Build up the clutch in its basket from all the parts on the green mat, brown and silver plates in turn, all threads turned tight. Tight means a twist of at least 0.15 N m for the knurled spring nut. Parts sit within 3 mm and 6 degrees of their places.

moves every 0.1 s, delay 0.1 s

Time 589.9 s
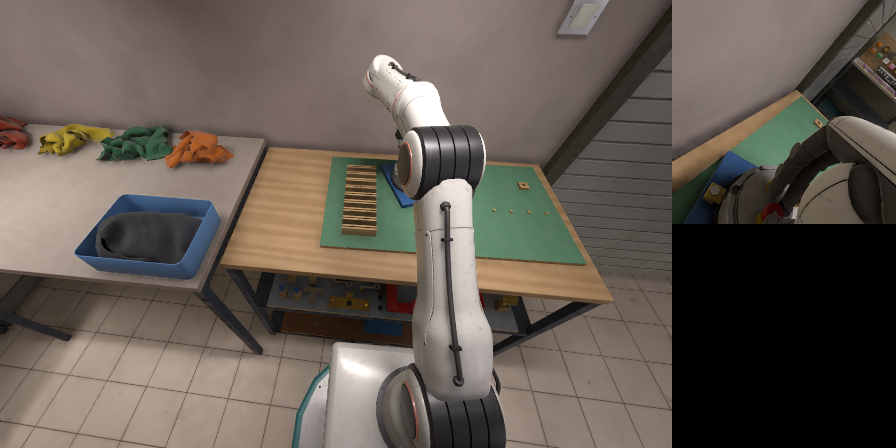C551 R564641445502600500599498514025t521542677i533589678m509589678r486557594l469556582e538563332 E505552

Rt501506499l500500502
Rt502508499
hold
hold
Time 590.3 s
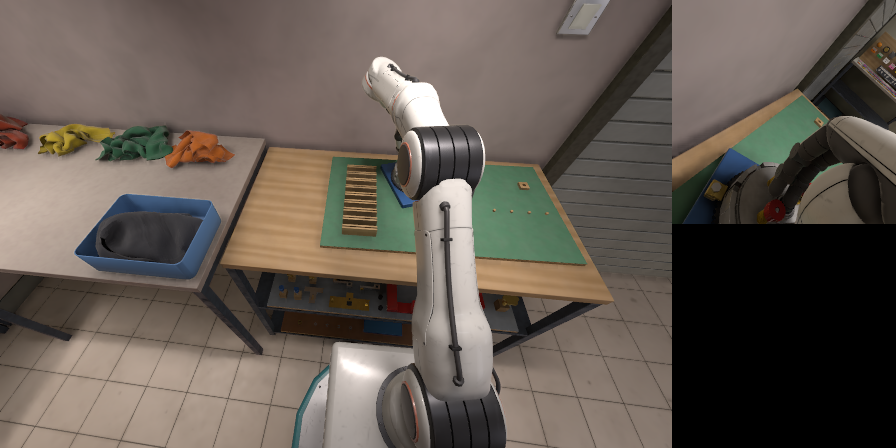C551 R564642444503600500599497514025t521543677i533589678m509589678r486557594l470556584e538563332 E505552

hold
R501499499
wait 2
R501497499
R501493499
R501487499
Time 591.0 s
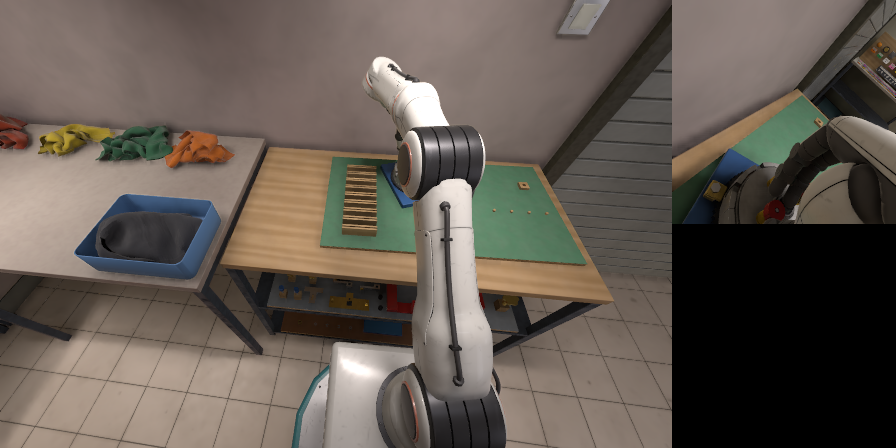C551 R565641444503600500599497514023t521544677i533589678m509589678r486557594l470556585e539562332 E505552

R501483497
R500481491
R500481484
R500482474
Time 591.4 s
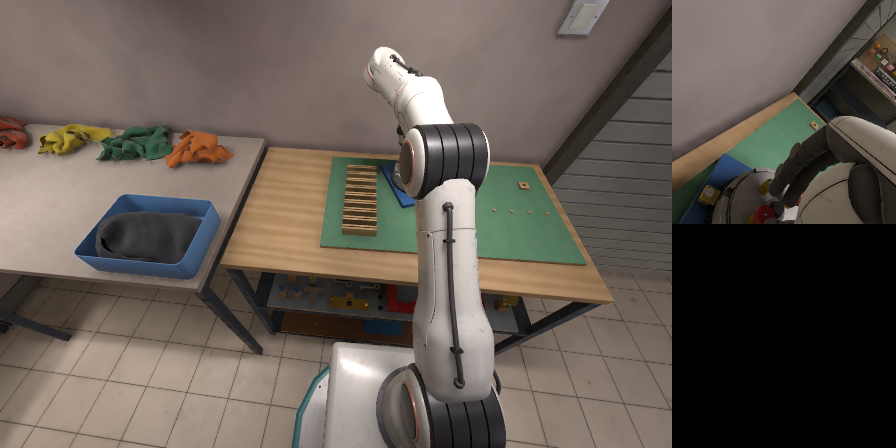C551 R565634442503600500599497514023t521544677i533589678m509589678r486557594l470556585e539558328 E505552

R500484464
R500486456
R500488452
R500489450
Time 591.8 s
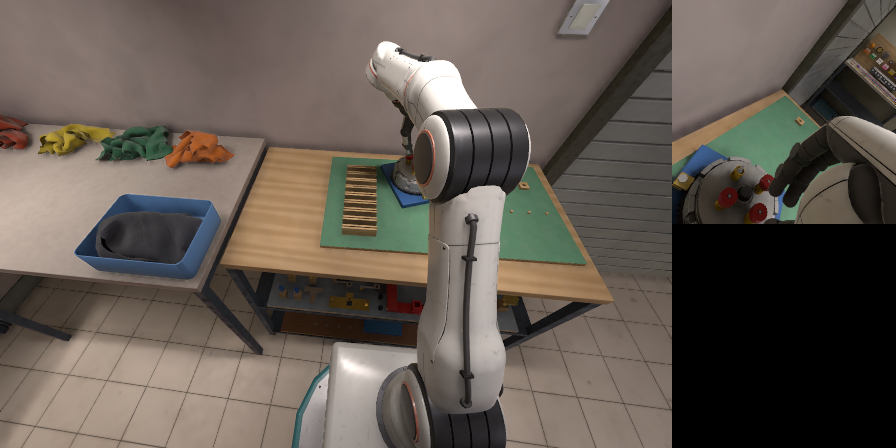C551 R564628426503600501599497515023t521544677i533589678m509589678r486557594l470556585e539544311 E505552

R500489450
R500489449
R501489451
R501490456
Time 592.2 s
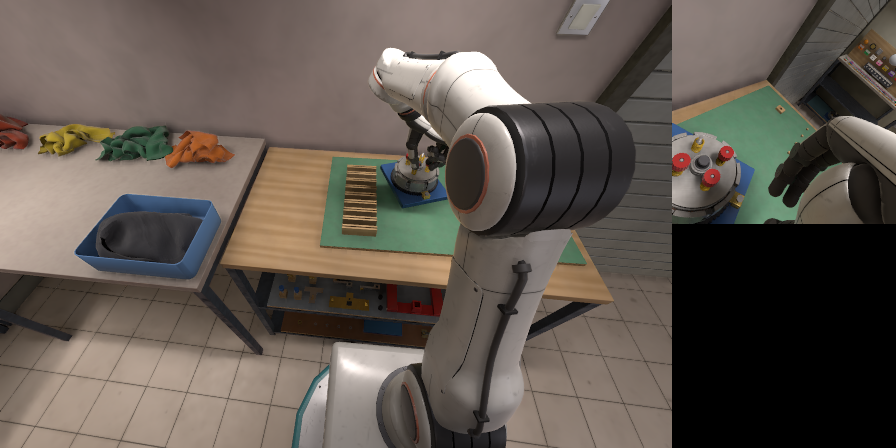C551 R564623404503600501599497515023t521544677i533589678m509589678r486557594l470556585e540534290 E505552

R500491463
R500494473
R500496483
R500498492
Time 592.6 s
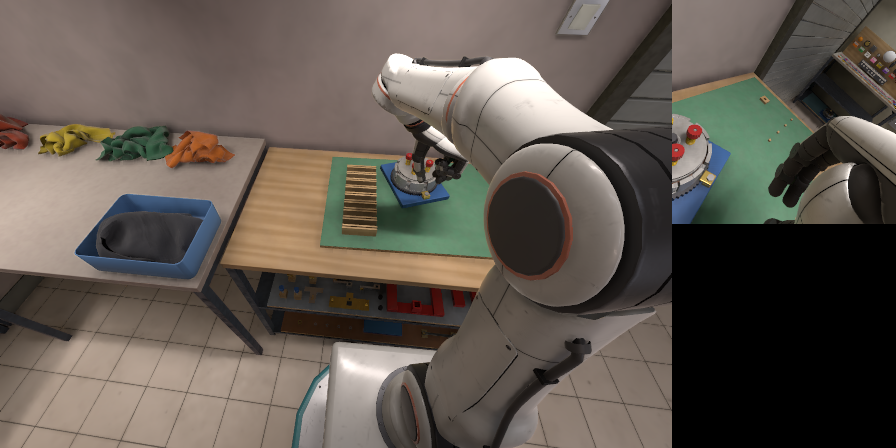C551 R564620390503600501599497514023t521544677i533589678m509589678r486557594l470556585e541531279 E505552

hold
hold
hold
hold
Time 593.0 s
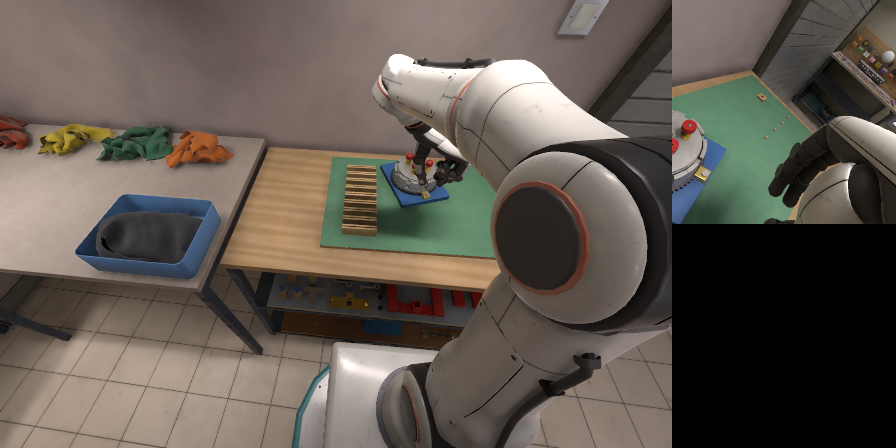C551 R564620389503600500599497514023t521544677i533589678m509589678r486557594l470556585e541531279 E505552

B500499497
B500498491
B500496484
B500495478
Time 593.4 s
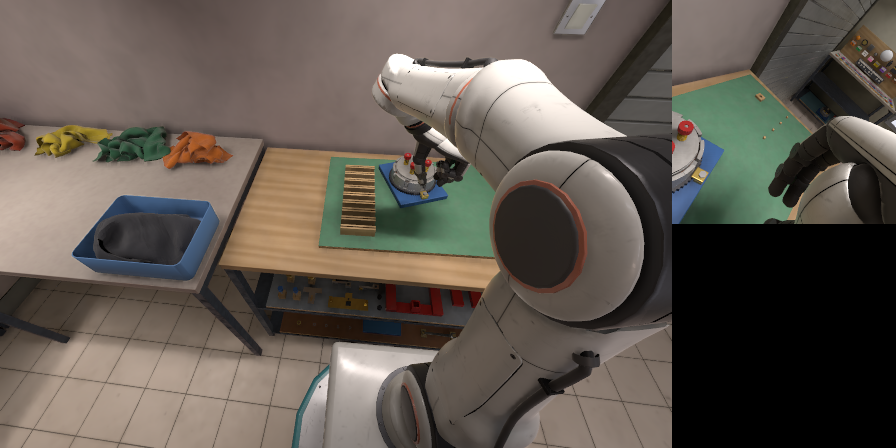C551 R566620389503600500599497513023t521544677i533589678m509589678r486557594l470556585e542531279 E505552

B500493472
B500492466
B500491459
B500490454
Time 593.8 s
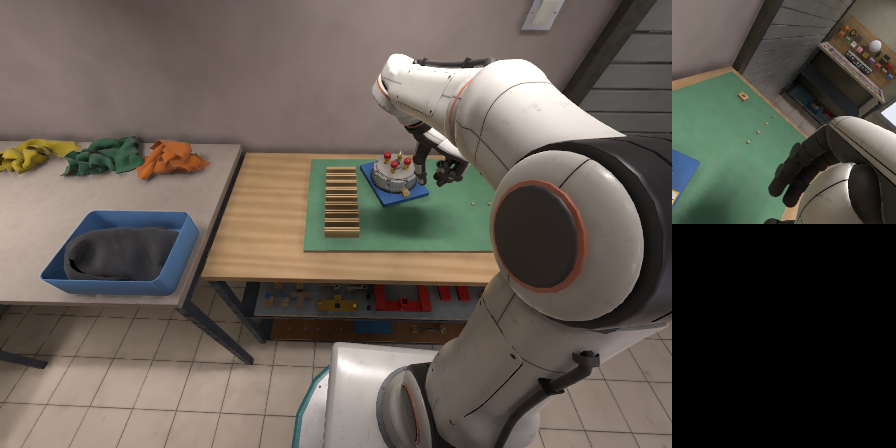C552 R567620386503600500599497512023t521544677i533589678m509589678r486557594l470556585e543532276 E505552

B500488449
B500487444
B500486439
B499485434
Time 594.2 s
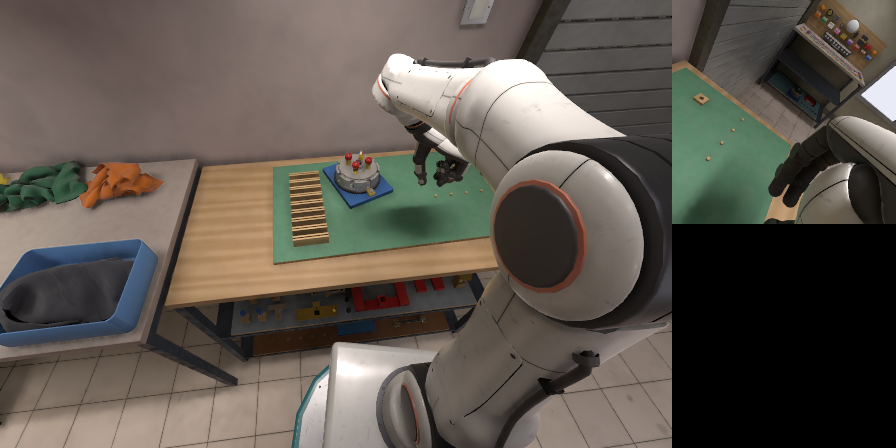C552 R570619383503600500599497511023t521544677i533589678m509589678r486557594l470556585e545531274 E505552

B499484430
B499484427
B500483424
B500482422
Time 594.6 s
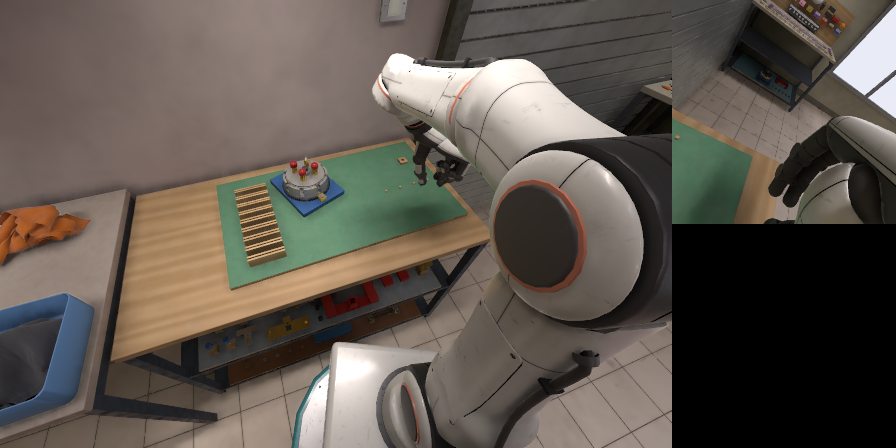C552 R567621381502600500599498512023t521544677i533589678m509589678r486557594l470556585e541532272 E505552

B499482420
B499482418
B499481418
B499481418
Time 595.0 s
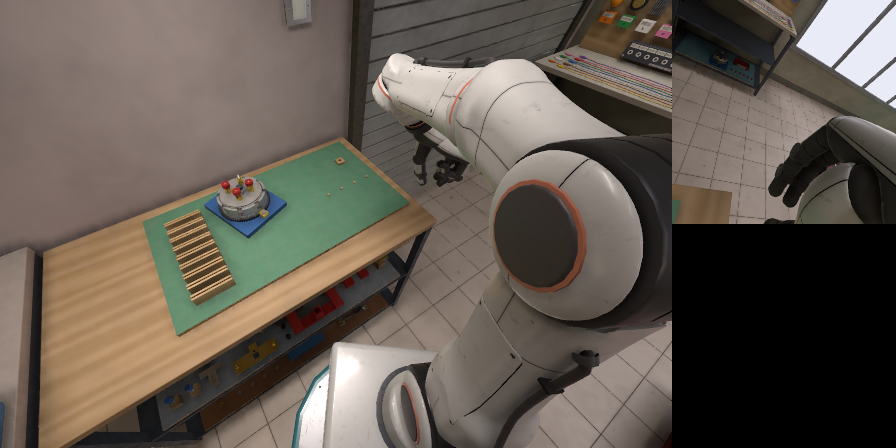C552 R571620382502600500600498509023t521544677i533589678m509589678r486557594l470556585e545531273 E505552

B499481415
B499481416
B499482419
B499482420
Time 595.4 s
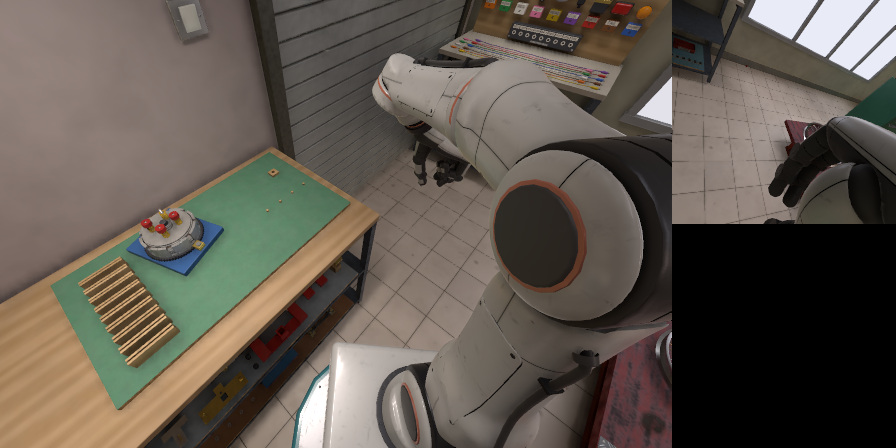C551 R573617386502600500600498509023t521544677i533589678m509589678r486557594l470556585e547528277 E505552

B499482421
B500483424
B500484428
B500485432
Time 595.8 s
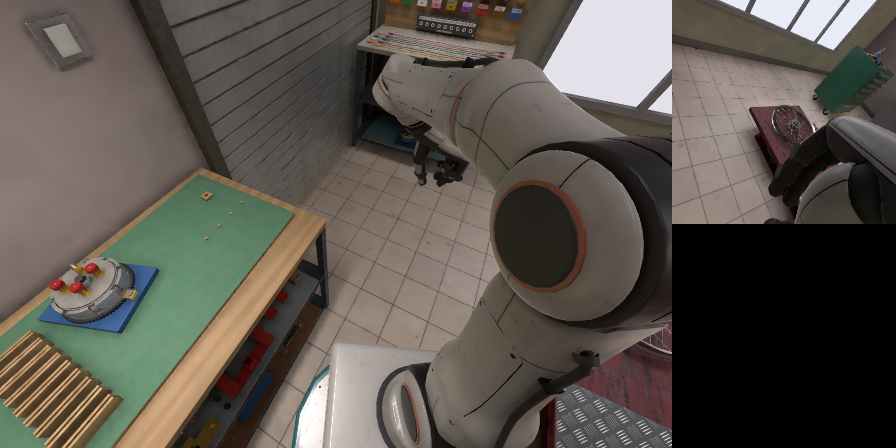C552 R573619383502600500600498510023t521544677i533589678m509589678r486557594l470556585e546530274 E505552

B499485434
B499486439
B500487444
B500488449
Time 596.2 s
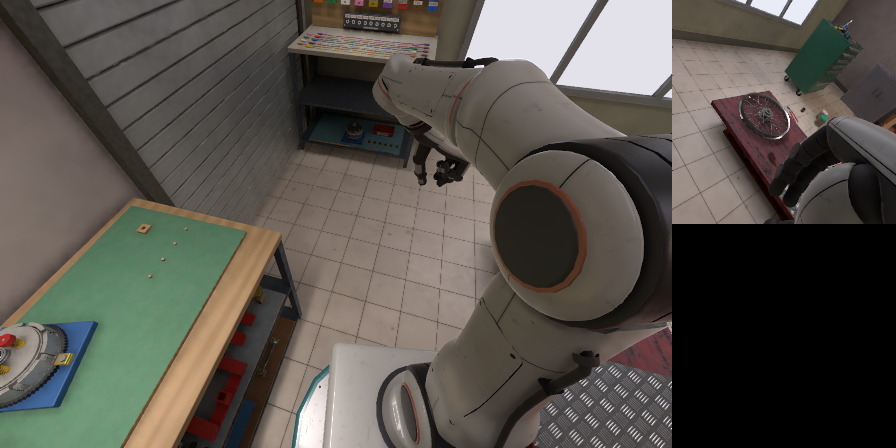C552 R567620383502600500599498513023t521544677i533589678m509589678r486557594l470556585e542531274 E505552

B500490454
B500491459
R500499499 B500492465
B500493471
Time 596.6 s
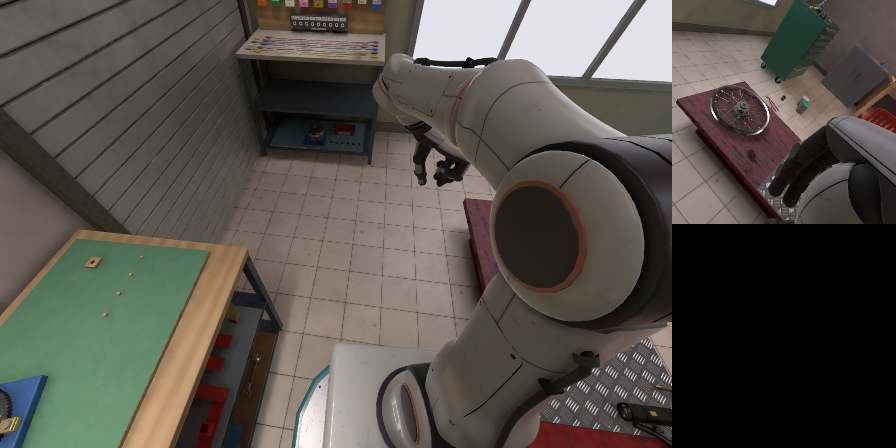C552 R564621381502600500599498513023t521544677i533589678m509589678r486557594l470556585e541532272 E505552

B500495478
B500497485
B500498491
hold
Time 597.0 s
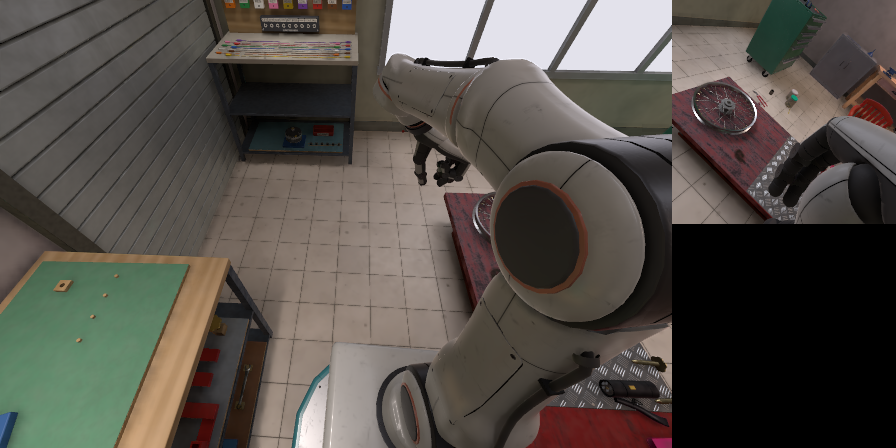C552 R563624384502600500599498514023t521544677i533589678m509589678r486557594l470556585e540535274 E505552

B503500500
B506501500
B511502499
B515502499
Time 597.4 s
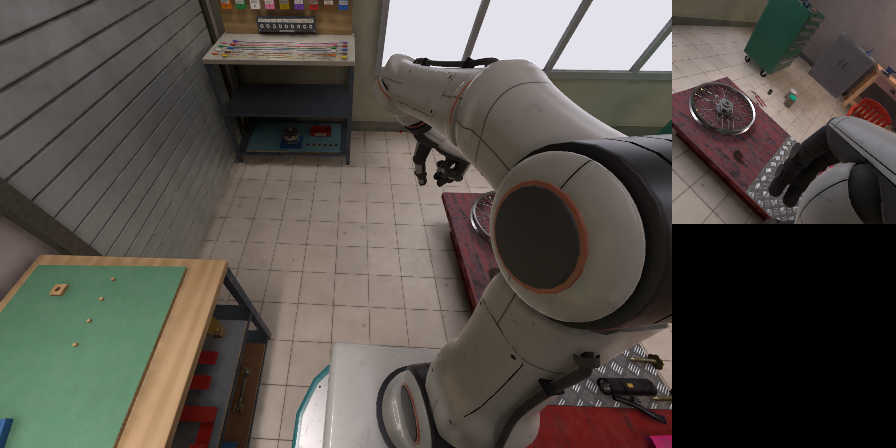C553 R562621383503600500599498515023t521544677i533589678m509589678r486557594l470556585e539532273 E505552

B518502499
B521503498
B526503498
B530504498
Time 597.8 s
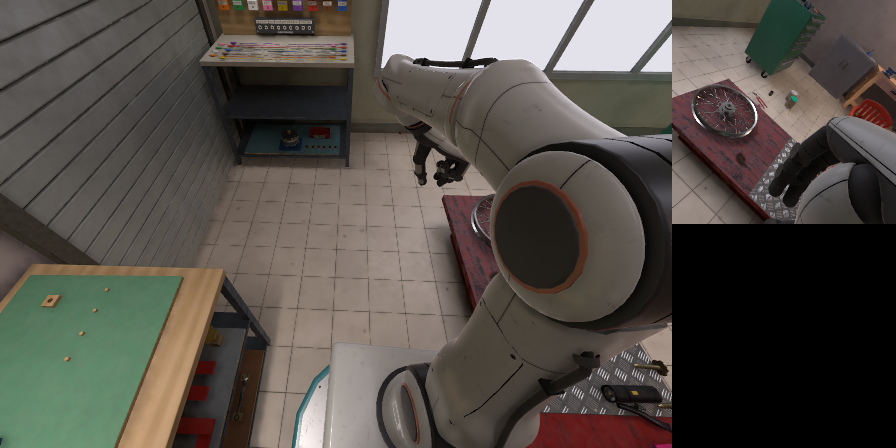C552 R562619386503600500599497516023t521544677i533589678m509589678r486557594l470556585e541530276 E505552

B533504497
B536504497
B540505497
B544506497
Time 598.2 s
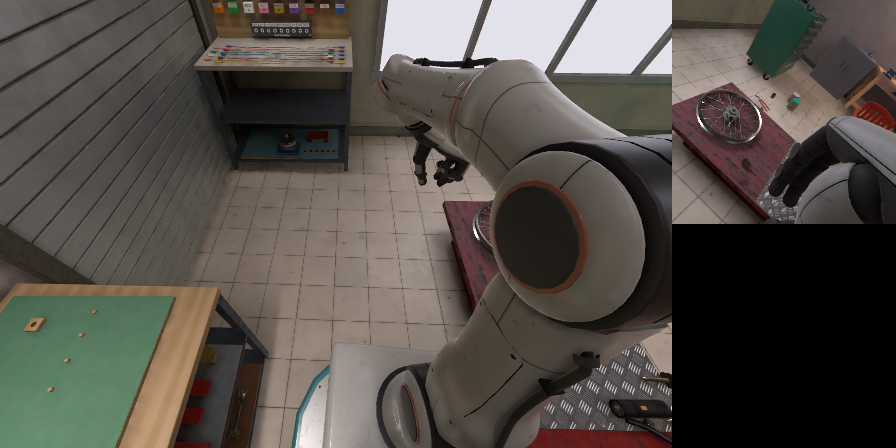C552 R558619385503600500599497515023t521544677i533589678m509589678r486557594l470556585e536530275 E505552

B547506496
B549506496
B552506496
B554506496
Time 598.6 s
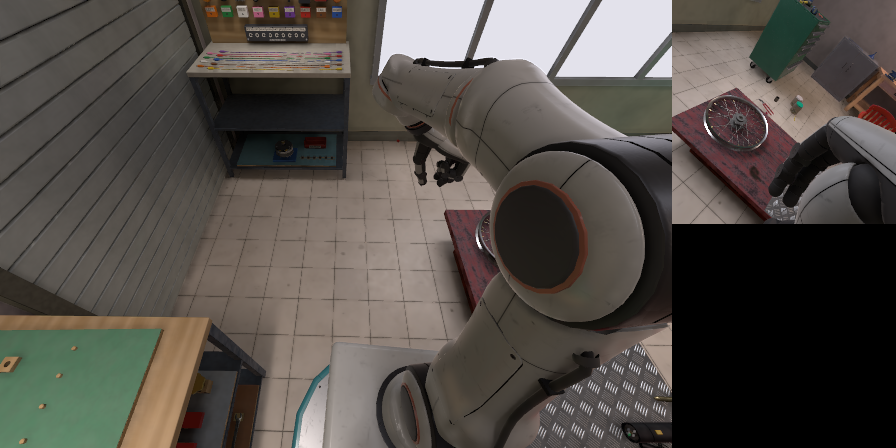C552 R560618389503600500599497515023t521544677i533589678m509589678r486557594l470556585e538529282 E505552

B558507495
B560507495
B563508495
B565508495
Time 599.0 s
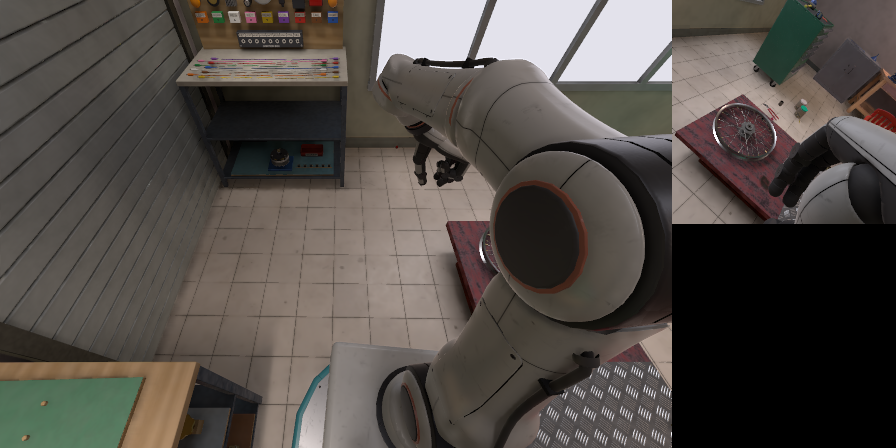C552 R564620389503600500599497515023t521544677i533589678m509589678r486557594l470556585e541531282 E505552

B566508494
B568508494
B569509495
B571509495
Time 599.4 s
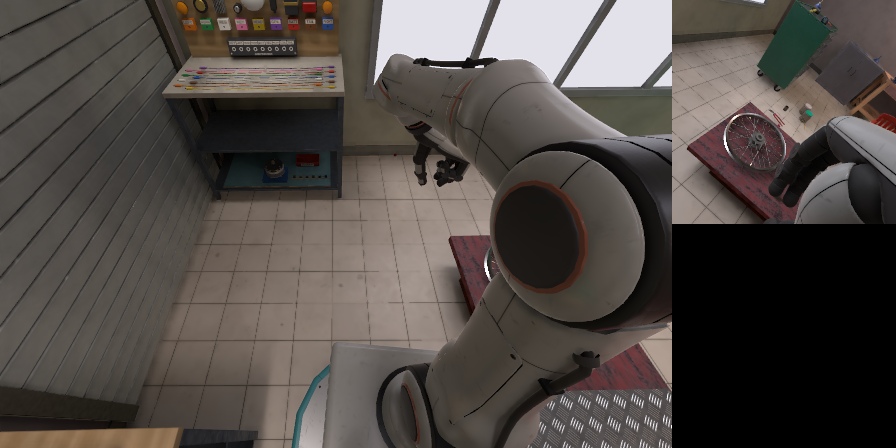C552 R565618392503600500599497514023t521544677i533589678m509589678r486557594l470556585e542530286 E505552

B571508494
B572508494
B573509494
B574509494
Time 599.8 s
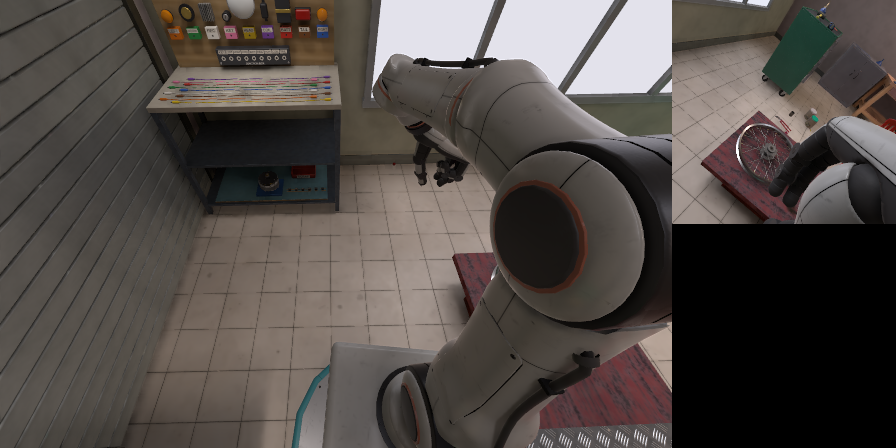C551 R567620394503600500599497515023t521544677i533589678m509589678r486557594l470556585e544531289 E505552

B574509494
B575509494
B574509494
B574509494
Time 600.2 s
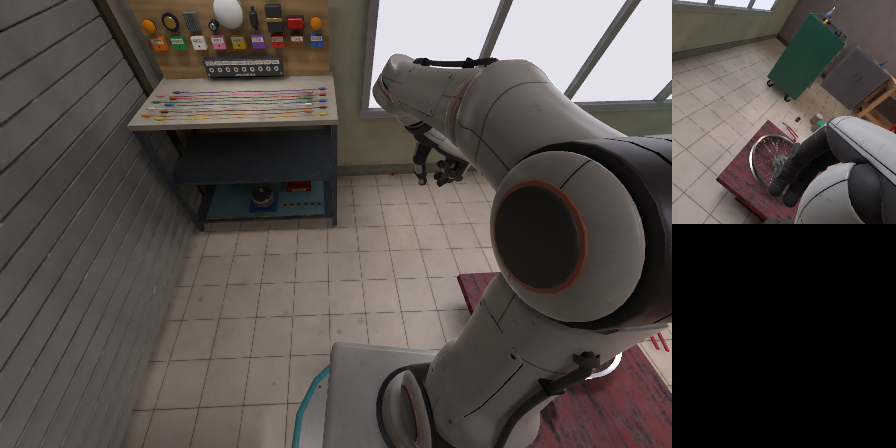C552 R562619387503600500599497515023t521544677i533589678m509589678r486557594l470556585e540530277 E505552

B573509494
B573509494
B572509494
B570508494
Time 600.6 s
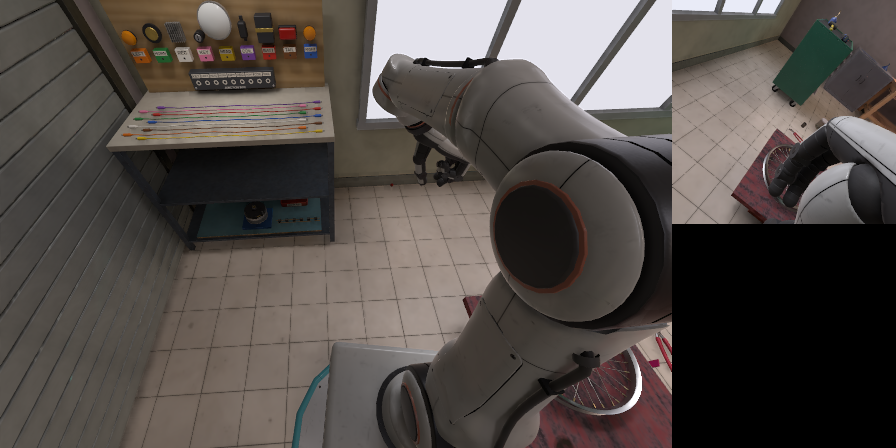C552 R562620387503600500599497514023t521544677i533589678m509589678r486557594l470556585e539531281 E505552

B569508495
B567508495
B565508495
B563508495
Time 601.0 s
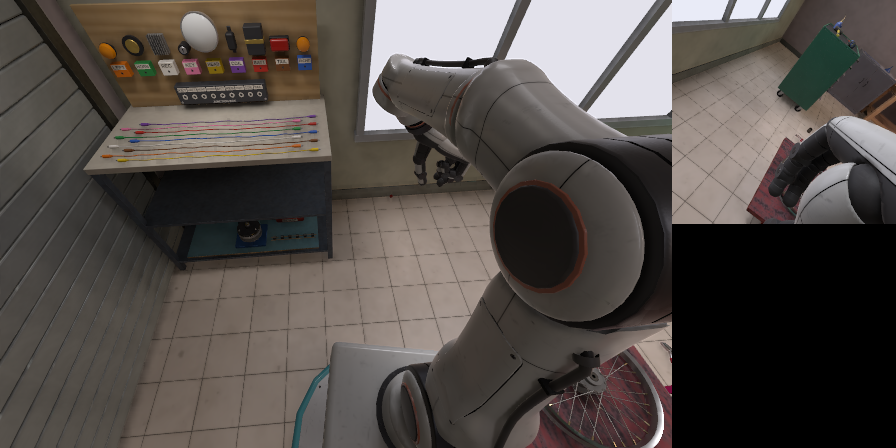C552 R560619391503600500599497515023t521544677i533589678m509589678r486557594l470556585e538530285 E505552

B561508495
B559507495
B556506495
B553506496
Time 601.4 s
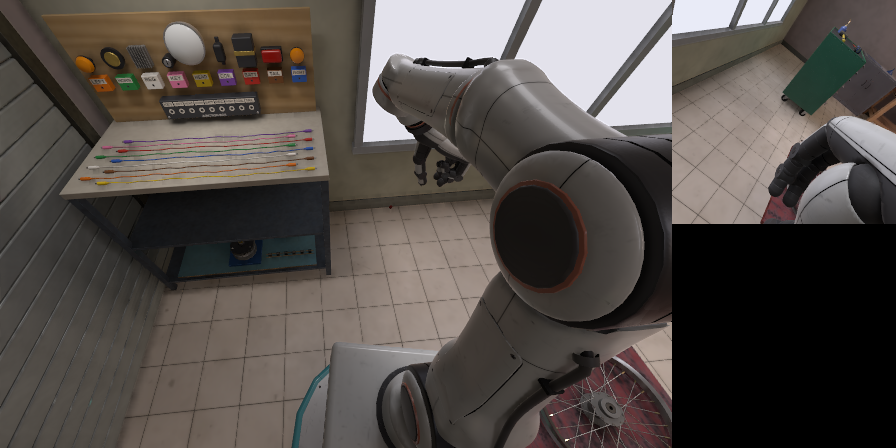C552 R561616386503600500599497515023t521544677i533589678m509589678r486557594l470556585e539527279 E505552

B551507496
B548506496
B545505496
B541505497
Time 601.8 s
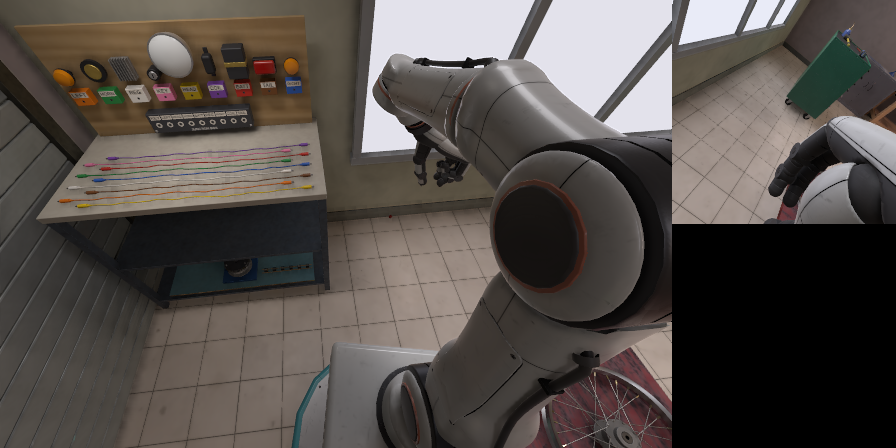C552 R559618388503600500599497515023t521544677i533589678m509589678r486557594l470556585e537529280 E505552

B538505497
B534505497
B531504497
B528503498
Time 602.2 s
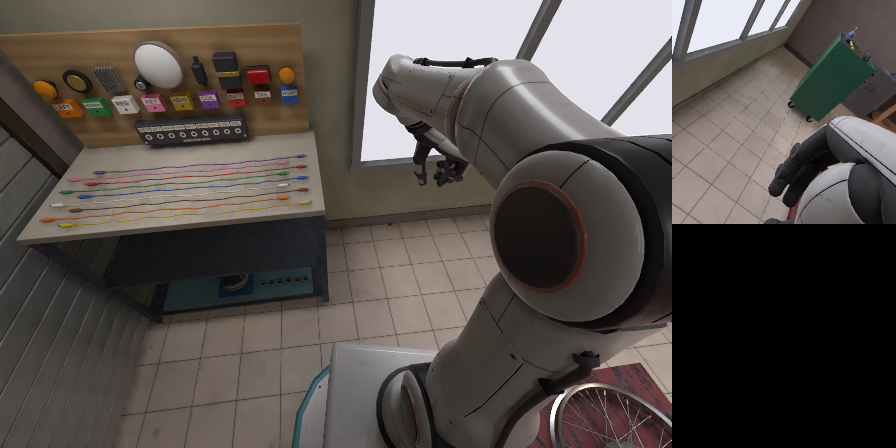C552 R567622389503600500599497514023t521544677i533589678m509589678r486557594l470556585e544533280 E505552

B524503499
B520503499
B516502498
B512501499
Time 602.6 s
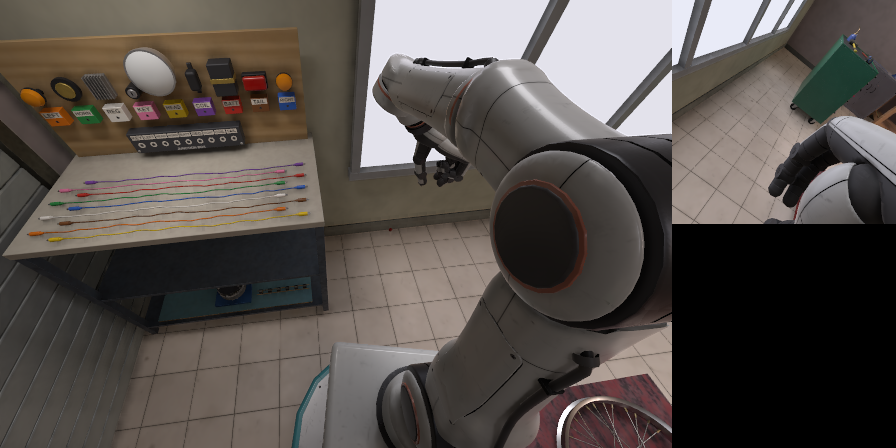C552 R558623385503600500599498514023t521544677i533589678m509589678r486557594l470556585e534534275 E505552

B508501499
B504501500
hold
hold
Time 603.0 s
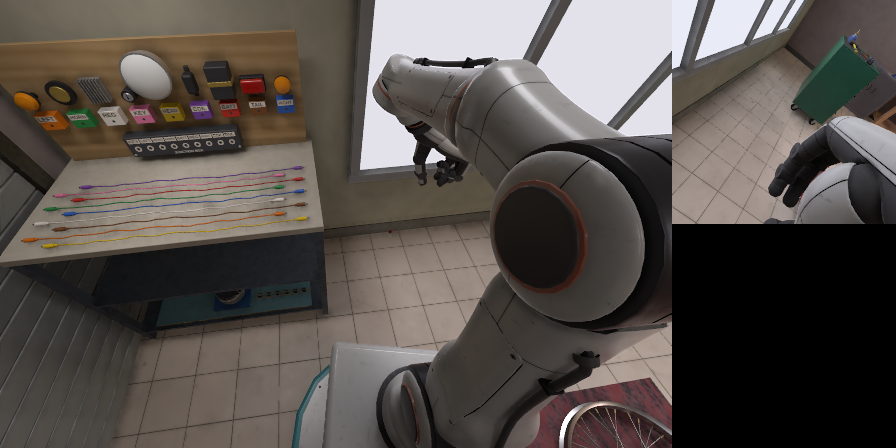C553 R563621385503600500599498515023t521544677i533589678m509589678r486557594l470556585e541532275 E505552

hold
hold
B502499500
B510498500
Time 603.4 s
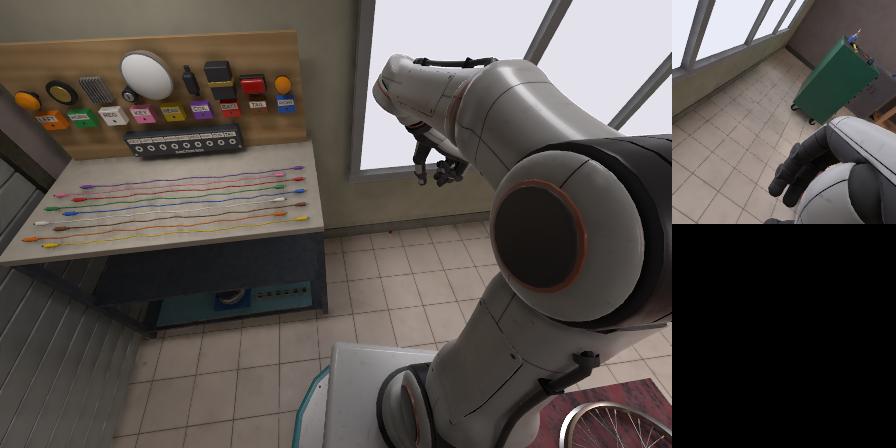C553 R563621385503600500599497515023t521544677i533589678m509589678r486557594l470556585e541532275 E505552

B520495500
B531493499
B540490499
B548488499
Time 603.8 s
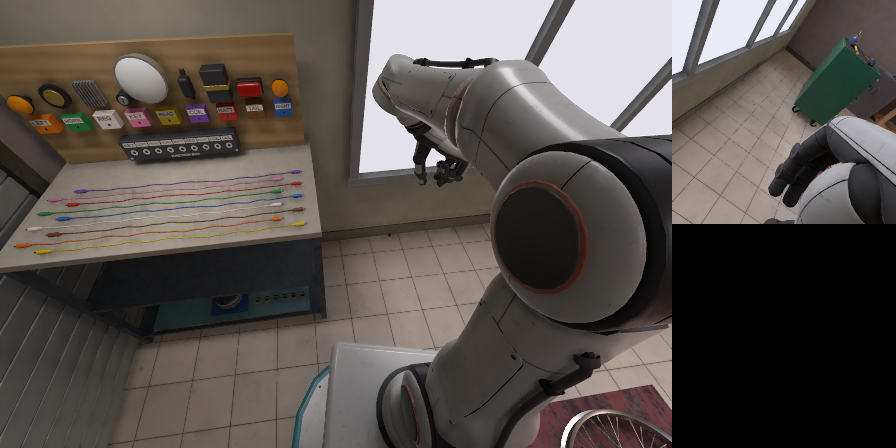C552 R564619384503600500599497514023t521544677i533589678m509589678r486557594l470556585e541530274 E505552

B554487499
B559486499
B563485499
B564484499
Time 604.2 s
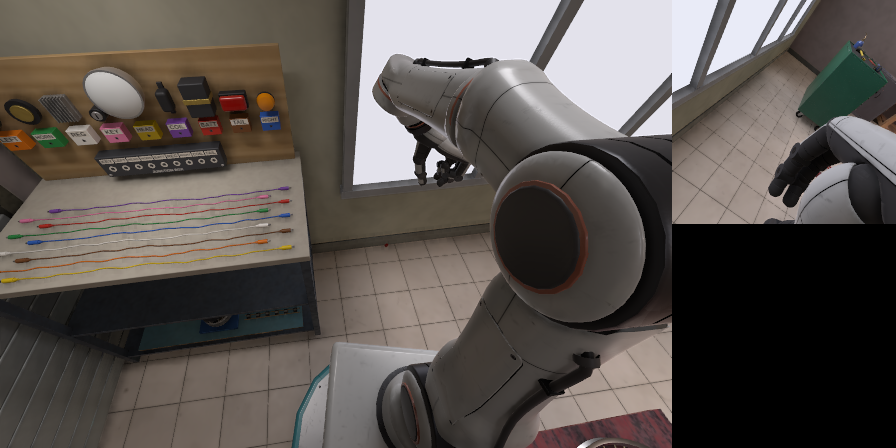C552 R563620387503600500599497517023t521544677i533589678m509589678r486557594l470556585e543531276 E505552

B562484499
B561485499
B558486499
B552488499
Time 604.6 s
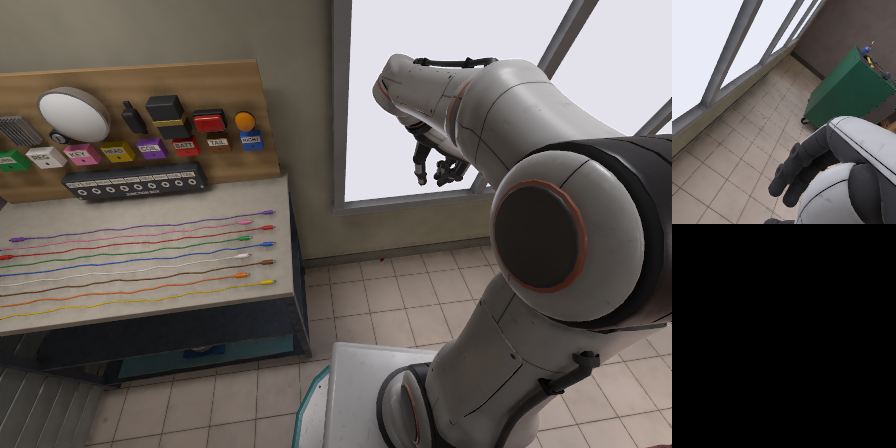C551 R565618391503600500599498514023t521544677i533589678m509589678r486557594l470556585e542529284 E505552

B545489499
B536491499
B527493499
B517496500
